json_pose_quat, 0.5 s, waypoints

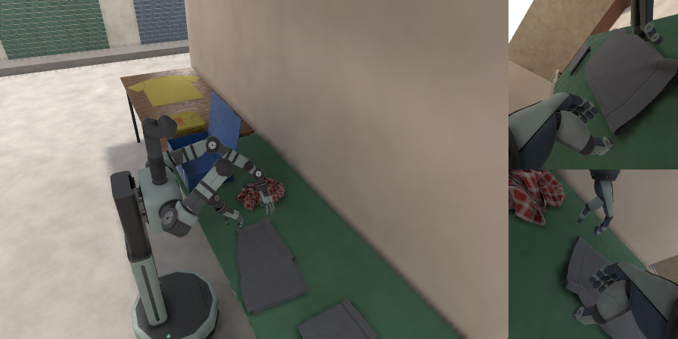R 367 -88 86, 0 -1 -100, 92 -39 1, 46, tips 12 10 105, 18 69 105, 4 69 106, -10 69 102. L 563 -57 83, 0 -7 -100, -9 99 -7, 46, tips 13 -10 105, 18 -69 105, 3 -69 106, -10 -69 102. Base. Camera -33 -1233 1330, 33 73 -59, 92 -40 2
{"right": {"position": [0.367, -0.088, 0.086], "rotation": [0.004, 0.833, 0.553, -0.001], "gripper": 0.046, "thumb": [0.012, 0.010, 0.105], "index": [0.018, 0.069, 0.105], "middle": [0.004, 0.069, 0.106], "ring": [-0.010, 0.069, 0.102]}, "left": {"position": [0.563, -0.057, 0.083], "rotation": [0.001, 0.043, -0.998, 0.034], "gripper": 0.046, "thumb": [0.013, -0.010, 0.105], "index": [0.018, -0.069, 0.105], "middle": [0.003, -0.069, 0.106], "ring": [-0.010, -0.069, 0.102]}, "base": [0.000, 0.000, 0.000]}

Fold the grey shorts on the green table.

{"right": {"position": [0.425, -0.095, 0.057], "rotation": [-0.003, 0.957, 0.289, 0.033], "gripper": 0.045, "index": [0.018, 0.068, 0.105], "middle": [0.003, 0.068, 0.106]}, "left": {"position": [0.565, -0.084, 0.050], "rotation": [0.036, -0.015, -0.999, 0.000], "gripper": 0.045, "index": [0.018, -0.068, 0.105], "ring": [-0.011, -0.069, 0.102]}}
